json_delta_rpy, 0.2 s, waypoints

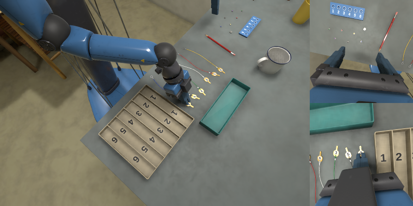R 513 -19 17, 47 1 -88, 3 -100 0, 3. L 406 418 120, 22 11 -97, -4 -99 -12, 94. Camera 598 -305 625, -26 31 -91, 80 59 -3

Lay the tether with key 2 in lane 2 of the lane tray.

{"right": {"position": {"x": -1.2, "y": -1.6, "z": 6.7}, "rotation": {"roll": -0.1, "pitch": 0.1, "yaw": -0.1}, "grip": 0.00}, "left": {"position": {"x": 0.7, "y": -0.3, "z": -0.3}}}
